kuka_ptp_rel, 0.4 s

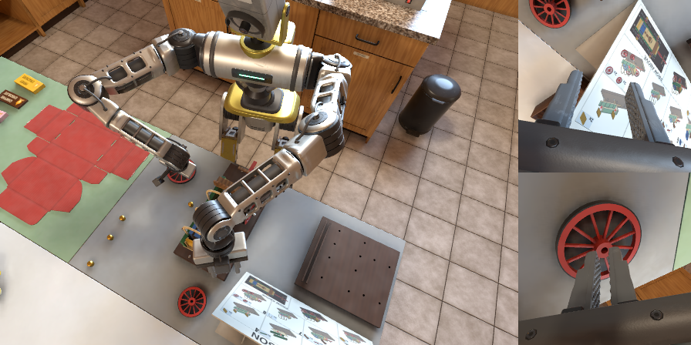R joints 88 46 -116 120 -94 87 88, 289 -229 42, -27 -28 -92, -17 -93 34, 11. L joints 109 0 -118 47 -71 78 -115, 616 56 236, 24 10 -97, -38 92 0, 46. Torso joints 383. Base. Camera 721 146 953, -47 -9 -88, -22 97 2

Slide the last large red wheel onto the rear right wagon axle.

R: PTP_REL {A1 -0.30, A2 7.82, A3 0.96, A4 5.74, A5 -4.07, A6 -5.42, A7 7.07}
R: GRIP(51.7)
L: PTP_REL {A1 0.03, A2 0.02, A3 0.00, A4 0.06, A5 0.00, A6 -0.01, A7 0.04}
